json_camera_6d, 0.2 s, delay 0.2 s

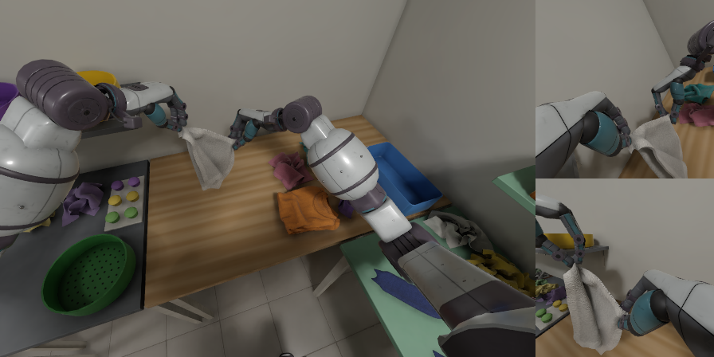R -106 -117 691, -56 63 54, -50 -78 38, 0, tips 22 50 154, 32 66 155, 4 59 154. L -252 -146 575, 8 38 92, -30 89 -34, 0, tips 24 -57 152, 30 -76 153, 8 -66 156. Base. Head -7 51. Camera 695, 0 -63 -78
{"right": {"position": [-0.106, -0.117, 0.691], "rotation": [-0.658, 0.063, -0.751, -0.504, -0.778, 0.376], "gripper": 0.000, "thumb": [0.022, 0.050, 0.154], "index": [0.032, 0.066, 0.155], "middle": [0.004, 0.059, 0.154]}, "left": {"position": [-0.252, -0.146, 0.575], "rotation": [0.952, 0.245, -0.184, -0.296, 0.892, -0.341], "gripper": 0.000, "thumb": [0.024, -0.057, 0.152], "index": [0.030, -0.076, 0.153], "middle": [0.008, -0.066, 0.156]}, "base": [0.000, 0.000, 0.000], "head": [-0.122, 0.894]}

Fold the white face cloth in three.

{"right": {"position": [-0.077, -0.147, 0.649], "rotation": [-0.810, 0.113, -0.576, -0.408, -0.814, 0.414], "gripper": 0.001, "thumb": [0.026, 0.087, 0.136], "index": [0.028, 0.041, 0.144], "middle": [0.007, 0.049, 0.148]}, "left": {"position": [-0.256, -0.146, 0.594], "rotation": [0.967, 0.206, -0.151, -0.250, 0.886, -0.391], "gripper": 0.000, "thumb": [0.026, -0.086, 0.137], "index": [0.029, -0.058, 0.147], "middle": [0.007, -0.051, 0.148]}, "base": [0.000, 0.000, 0.000], "head": [-0.122, 0.894]}
